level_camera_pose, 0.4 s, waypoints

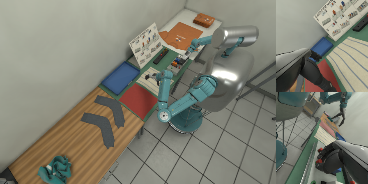R 451 996 890, -6 100 -5, -80 -7 -59, 12, tips 15 33 124, 24 60 125, 6 61 125. L 117 906 606, 0 100 0, 78 0 -62, 96, tips 15 12 123, 21 -106 124, 4 -106 125. Base. Camera 1064, -1 87 49, 100 1 0
R613749472494600495420493441012t500500500i500500500m500500500 L529726401500600500578500438096t500500500i500500500m500500500 B500500500

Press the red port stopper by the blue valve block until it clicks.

R612746472494600496420493441023t500494500i500506500m500505500 L529727401
